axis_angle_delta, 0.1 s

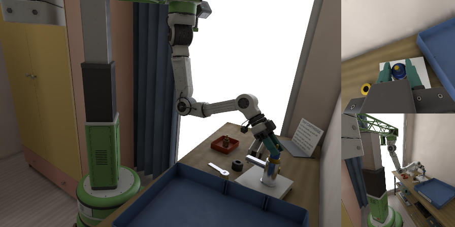R 658 -492 187, 43 -58 -70, -80 -60 0, 33. Base. Camera 129 -1162 582, 14 93 -34, 99 -13 5

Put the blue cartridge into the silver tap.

position: 0.0 0.0 -0.9; gripper: 0.0
base: 0.0 0.0 0.0
